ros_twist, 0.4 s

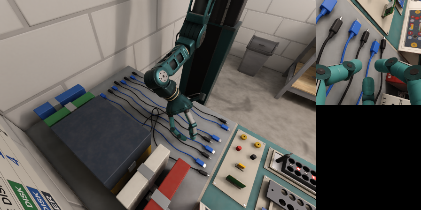R 450 187 57, 35 71 -62, 90 -8 42, 22, tips 0 -19 153, 17 10 153, -17 10 153. Base. Camera 740 236 542, -53 -36 -77, -59 81 3

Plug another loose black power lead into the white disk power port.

twist: {linear: {x: 0.001, y: 0.062, z: -0.031}, angular: {x: -0.05, y: 0.08, z: 0.54}}
gripper: {position: 0.022}
thumb: {thumb_x: 0.000, thumb_y: 0.000, thumb_z: 0.000}
index: {index_x: 0.000, index_y: 0.000, index_z: 0.000}
middle: {middle_x: 0.000, middle_y: 0.000, middle_z: 0.000}
cmd_vel: {linear: {x: 0.000, y: 0.000}, angular: {z: 0.000}}
